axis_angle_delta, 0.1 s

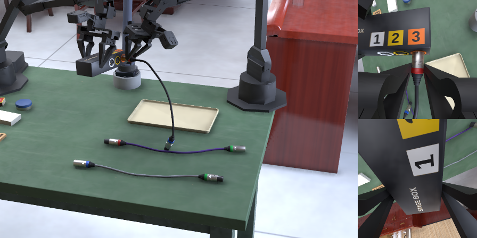R 350 -22 232, 42 -13 -90, 53 84 13, 62. L 279 77 226, 5 -45 -89, -85 45 -28, 18. Camera 1940 432 927, -87 -11 -48, -12 99 0

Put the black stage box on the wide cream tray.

right position: 0.3 0.0 0.1; rotation: 0.61 -0.34 -0.72 0.5; gripper: 5.9
left position: -0.5 -0.5 -0.2; rotation: -0.57 0.01 0.82 2.8; gripper: 1.4
